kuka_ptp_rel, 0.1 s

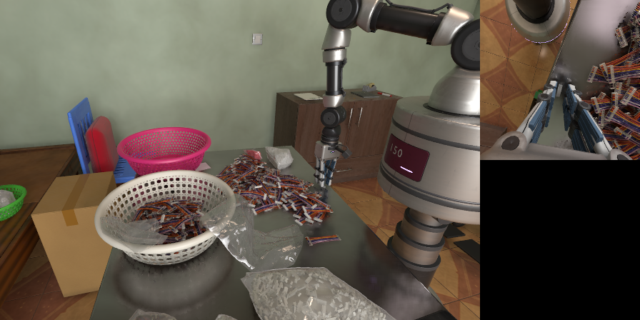R joints 51 71 118 0 -9 -150, 242 -259 782, 0 0 -100, 99 16 0, 20. Torso joints 203. Camera 750 591 1311, -18 -88 -43, -98 19 1

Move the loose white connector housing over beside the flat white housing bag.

PTP_REL {A1 -0.09, A2 0.18, A3 -0.16, A4 0.06, A5 -0.02, A6 0.03}
